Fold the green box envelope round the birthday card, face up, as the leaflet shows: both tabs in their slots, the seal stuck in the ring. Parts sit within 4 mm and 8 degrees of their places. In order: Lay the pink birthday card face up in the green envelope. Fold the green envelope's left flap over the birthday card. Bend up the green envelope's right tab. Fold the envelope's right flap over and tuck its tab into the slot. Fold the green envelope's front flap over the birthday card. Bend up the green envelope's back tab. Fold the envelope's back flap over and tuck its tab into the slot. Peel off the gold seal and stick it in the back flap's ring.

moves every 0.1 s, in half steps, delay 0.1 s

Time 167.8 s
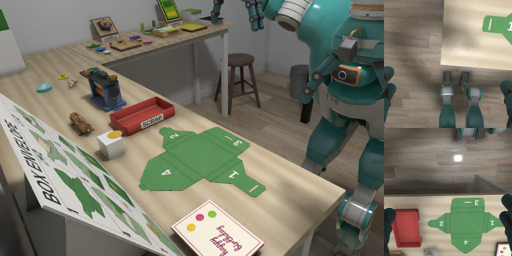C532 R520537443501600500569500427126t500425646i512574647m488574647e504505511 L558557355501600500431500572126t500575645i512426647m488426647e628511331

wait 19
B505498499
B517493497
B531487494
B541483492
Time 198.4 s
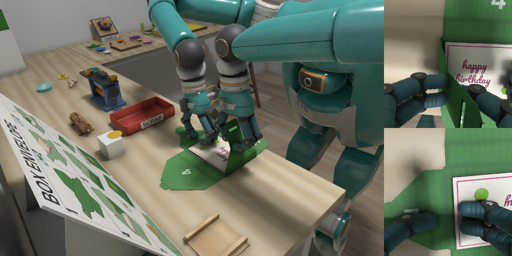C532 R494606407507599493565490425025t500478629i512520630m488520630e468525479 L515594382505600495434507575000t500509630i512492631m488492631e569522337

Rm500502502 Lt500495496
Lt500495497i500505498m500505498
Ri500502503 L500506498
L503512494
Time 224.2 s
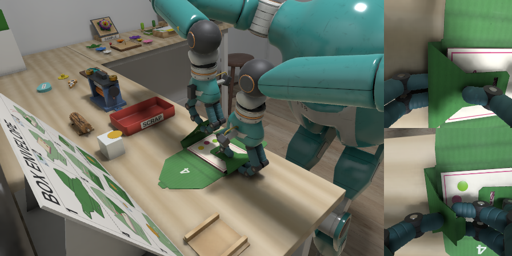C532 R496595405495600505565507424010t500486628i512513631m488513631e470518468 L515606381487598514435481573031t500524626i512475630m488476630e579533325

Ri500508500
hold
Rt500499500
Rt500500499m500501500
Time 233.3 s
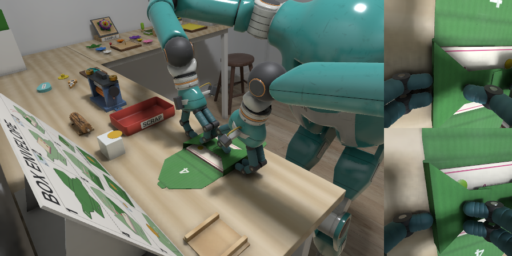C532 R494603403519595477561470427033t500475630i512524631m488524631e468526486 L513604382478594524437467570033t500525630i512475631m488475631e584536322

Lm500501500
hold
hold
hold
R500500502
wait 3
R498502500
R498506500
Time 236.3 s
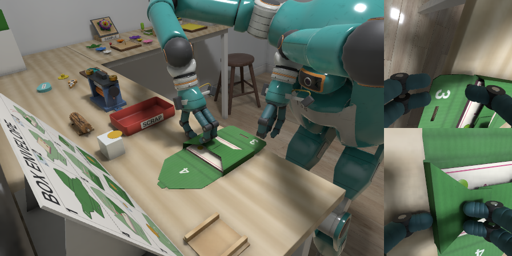C532 R494604403519595476561469427033t500474630i512525630m488524631e468526487 L536602401474591467457459420037t500528630i512473631m488474631e559531345

L500532502502486502500
R500510500
L500500500500500500500
hold
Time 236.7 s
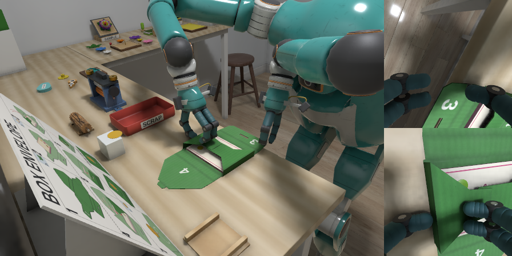C532 R494604403519595476561469427033t500474630i512524631m488525631e468526487 L536607401476590465466458416037t500528630i512473631m488474631e556536349

R500508500 L498502498
L495506491500500498500
R500510500 L490510485
L483508480
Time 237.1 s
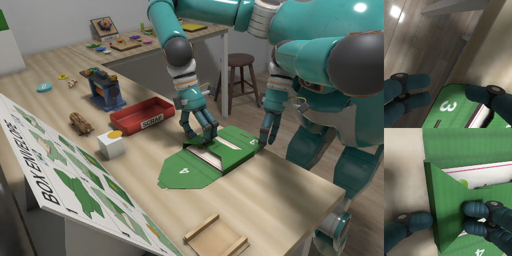C532 R494604403519595476561469427033t500474630i512525631m488525631e468526487 L535608400477591464465458416037t500528630i512473631m488474631e556536349

L477504479500502500500
L482496485
Rm500501501 L495488495t500499500i500502500m500501500
L498480500
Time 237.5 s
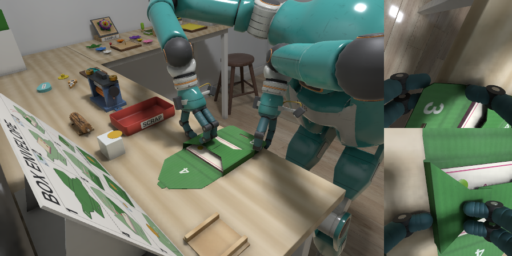C532 R494604403519595476561469427033t500474630i512525631m488525631e468526487 L532608397477591465464458416037t500528630i512473631m488474631e558536346

Rm500501500 L496472497t500497500i500503500m500503500
R500508500 L491462493t500497499i500502499m500502499
L485454488t500494498i500504498m500505498
R500510500 L476456481t500491495i500507496m500508496
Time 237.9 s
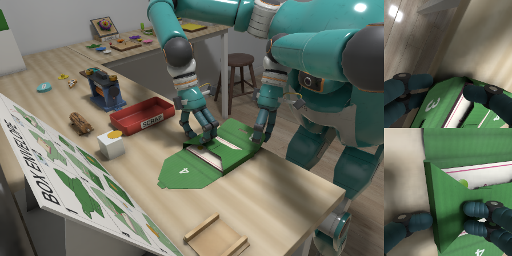C532 R494604403519595476561469427033t500474629i512525631m488525631e468526487 L531601396477591465464458416032t500525629i512476630m488475631e559533345

Rm500499500 L469464476t500488494i500510496m500511495e516474486
L464474471t500491496i500507497e516480488
L462484467t500494499i500505499m500508498e517490482
L469498472502500498500t500509506i500494504m500496504e512502485
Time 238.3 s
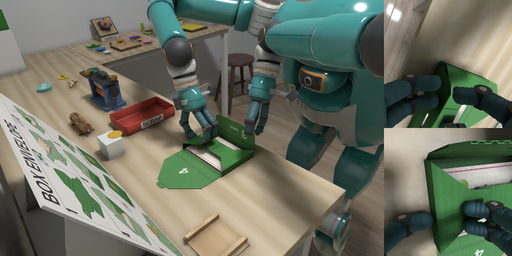C532 R494604403519595476561469427033t500474629i512525630m488525631e468526487 L523594390477591465464459416010t500512624i512485626m488484627e563527341

L475506478t500511506m500493505
L482512483502500498500t500509504m500492505
L485516488504500497500m500494503
L489516490
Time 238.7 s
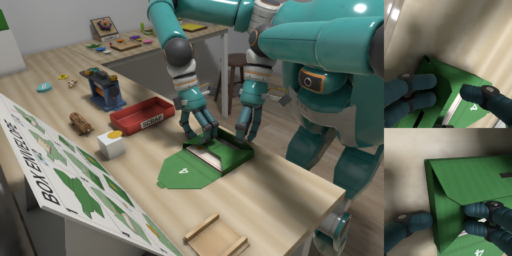C532 R494604403519595476561469427033t500474629i512525631m488525631e468526487 L519596386479592467464462415026t500522629i512479630m488478631e565529339

L493514493504500499500
Rm500499500 L496510497502500498500
hold
L500502500
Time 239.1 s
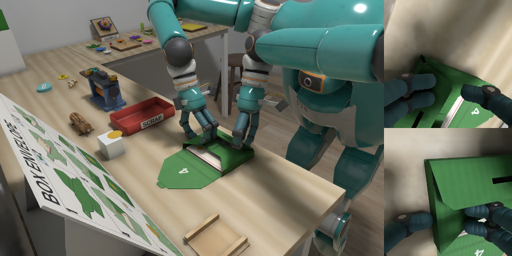C532 R494604403519595476561469427033t500474629i512525630m488525631e468526487 L518597385480593469463464414027t500523630i512479631m488478631e565530338

Rm500499499
R500508502 Lm500498501
R491496495504496501500
R480478483504488503500t500502500i500500502m500499500 Lm500499501
R472474466501468506500t500505500i500494499m500496501 L498504500
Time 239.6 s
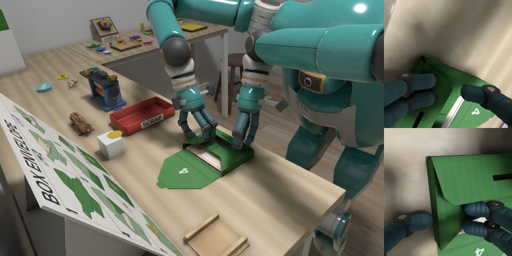C532 R493603403520596478563470428033t500474629i512526633m488524630e468526486 L518597385480593469463463415027t500523630i512479631m488478631e565530338

R472482456501448510500i500492498 L498506498502500498500
R472494450503438510500i500493498m500495500e499502431 L498510498504500497500m500500501
R474498450503436510500t500502500m500496500 L498512498507500495500
R476498450500434512500t500502500 L498510498
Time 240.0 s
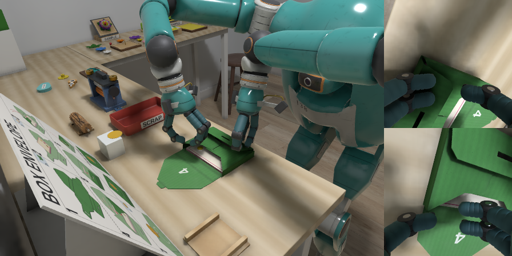C532 R486599393521597486587476458023t500479630i512519631m488520631e468527475 L518599385481594471463466414027t500523630i512479631m488478631e565531337

R476500450500434512500t500498500m500499500 L500506498502500498500m500499500
R474498450500434512500t500502499i500496499m500497499
R474498450502436512500t500499500i500499500m500499500e515508429 L500502500
R474498450502434512500t500504499i500498499m500497499e521502430
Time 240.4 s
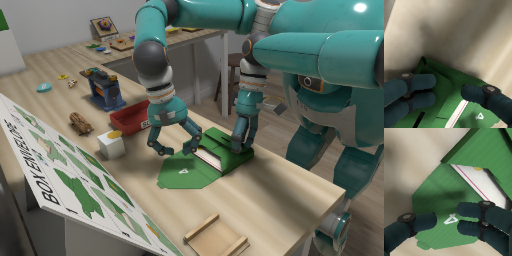C532 R481599383517598496598483505020t500480629i512516630m488517630e469530460 L518599385482595473462468413027t500523630i512479630m488478631e566532337

R476498450500434512500t500502500i500501500m500501500e521502432
R476502450501434510500 Lm500499501
R474504450501436510500
R477522461501454508500
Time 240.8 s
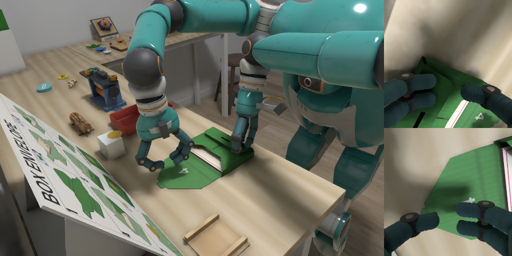C532 R475599372509600503585490551018t500482629i512517630m488517630e474531445 L518599385482595473462468413026t500523630i512479630m488479630e566532337

R483540476501476506500
R491534489
R496516497
Li500499501
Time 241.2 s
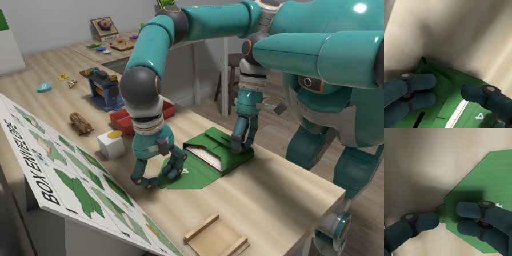C532 R472606367505600505576493565018t500482629i512517630m488517630e477536437 L518599385482595473462468413027t500523630i512479630m488479630e566532337

hold
hold
L500506500m500500501
L500510498
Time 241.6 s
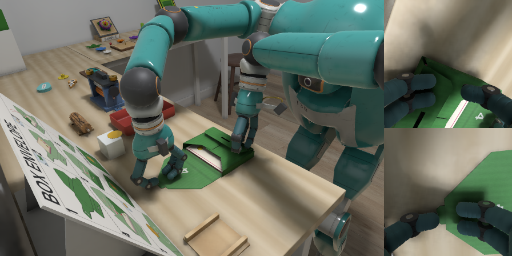C532 R472606367505600505576493565018t500482629i512517630m488517630e477536437 L518599385482595473462468413026t500523630i512479630m488479631e566532337

L498510498
L498508498i500498502m500499501
L498510498
hold
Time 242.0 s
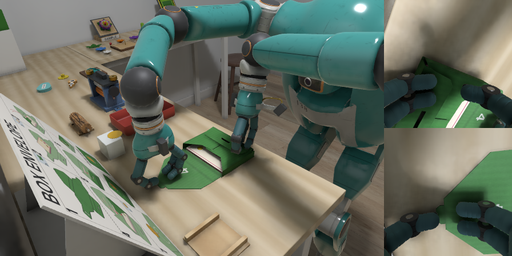C532 R472606367505600505576493564018t500482629i512517630m488517630e477536438 L518600385482595473462469413026t500523630i512480629m488479631e566533337

Li500497503
Lm500498501
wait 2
Li500496504
R496502497498500500500 L500510498
R495504495498500502500 Li500495504
R493504495 L498512498
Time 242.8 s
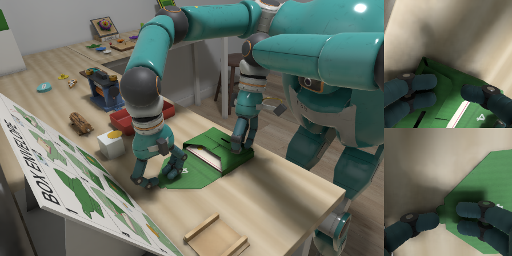C532 R472606367505600504576493565018t500482629i512517630m488517630e477536438 L518600385483595474462469413025t500523630i512480630m488479631e566533336

R495504495
R496506497 Li500494505m500497501
R498508500
R498508500 Li500493505
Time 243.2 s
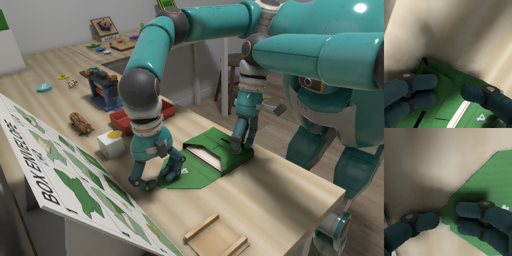C532 R471606366504600504576494565018t500482629i512517630m488517630e477537437 L518600385483595474462469413025t500523630i512480630m488479631e566533337

R498508500 L498510498
R498508500 Lm500498500
R498508500 Li500492505m500498500
R498500500
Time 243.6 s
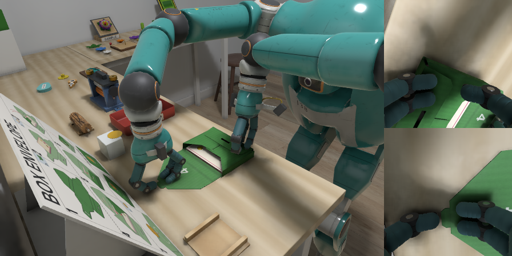C532 R471608366504600504576494565018t500482629i512517630m488518630e477538437 L518600385483595474462469413026t500523630i512480630m488478631e566533337

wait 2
R500502500 Li500491506
hold
Lm500500501
Lm500501500
R502502502 Li500490506
R503502504500500498500m500500501 Lm500501500
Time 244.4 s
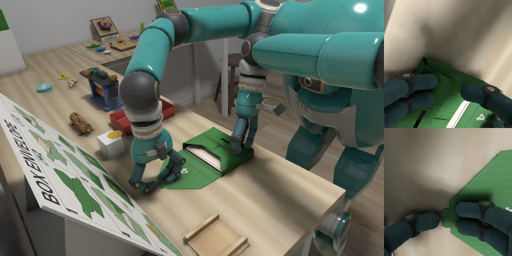C532 R471608366504600504576494565018t500482629i512517630m488518630e477538437 L518600385483595474462469413026t500523630i512480630m488478631e566533337

R505502505
R505502505500500502500m500500501 L500512498i500489506
R504502503497500506500t500500501
R504502503493500507500 L500510498
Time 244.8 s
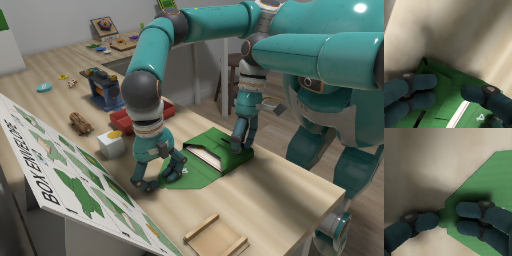C532 R472608367503600503576495564019t500481630i512517630m488517630e476537439 L518600385483595474462469413026t500523630i512480630m488479631e566533337

R504502503491500509500t500501500
R504500503492500511500 Li500488506
R504500503493500509500t500502499
R506500503493500509500t500503498m500502501
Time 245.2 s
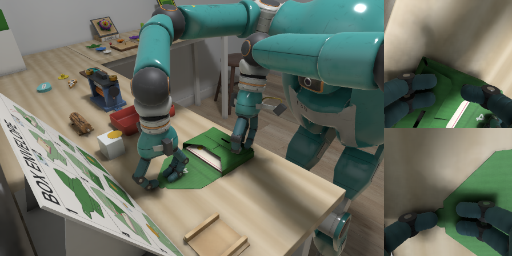C532 R472607368497600498577504564019t500480631i512517630m488516630e475536442 L518600385483595474462469413026t500523630i512480630m488479631e566533337

R508500503493500507500
R509500505495500505500t500504498
R511500508500498500500t500505497m500503501
R511500506505498495500t500507497
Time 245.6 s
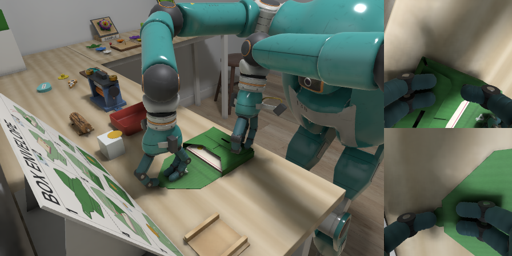C532 R473607368491599493576511563021t500478631i512517630m488516630e473534445 L518600385483595474462469413026t500523630i512479630m488479631e566532337

R511502506512500485500t500508496m500501501 Li500488506
R511504506517500478500t500509495m500499500 L498510498
R512506504517498480500t500510495
R510506501512498485500t500511494 Li500491505
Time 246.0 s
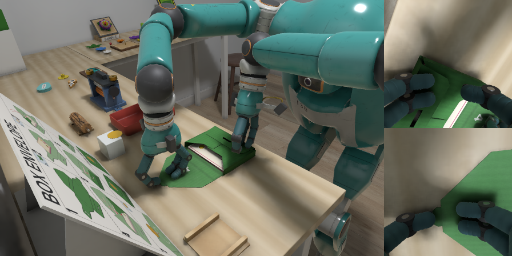C532 R474607370500600500577500564023t500477631i512517630m488518631e474536443 L518600385483595474462469413028t500523630i512477631m488479631e566532337

hold
Rt500510495 L496510497i500493505
R504498497503498496500t500511495 Li500494505
R499492492
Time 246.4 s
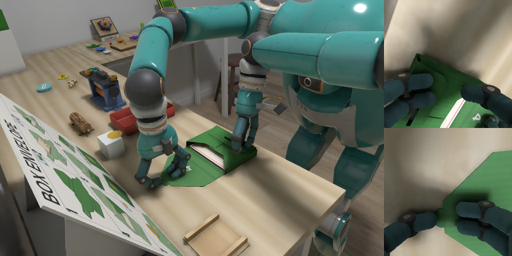C532 R474607370506600505577492564021t500479630i512517630m488517631e476537440 L518599385483595474462469413028t500523630i512475631m488479631e566532337

R495492489504500497500t500510495 Li500495505
R495498491504500497500 Li500496505
R497502494t500504497 Li500497505
R496502497500500498500t500495503
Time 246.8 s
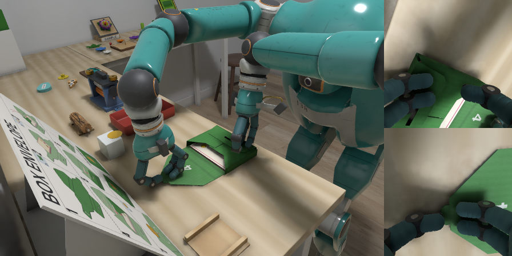C532 R473606368509599508576488564011t500489626i512517630m488517631e478538437 L518599386483595474462469413028t500523630i512476631m488479631e566532337

Rt500493504 Li500497504
Rt500493504 Li500497504
R498500498 Li500497504
Li500498504
